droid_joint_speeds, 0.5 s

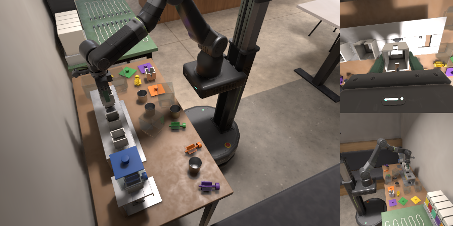R joints -15 47 63 0 70 16, 660 94 233, 0 0 -100, -1 -100 0, 58. Torso joints 475. Base. Camera 652 853 912, -24 -61 -76, -92 39 -1

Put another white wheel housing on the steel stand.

[0.01, 0.05, 0.02, 0.00, -0.07, -0.01, 0.58, 0.000, 0.000, 0.000, 0.000]
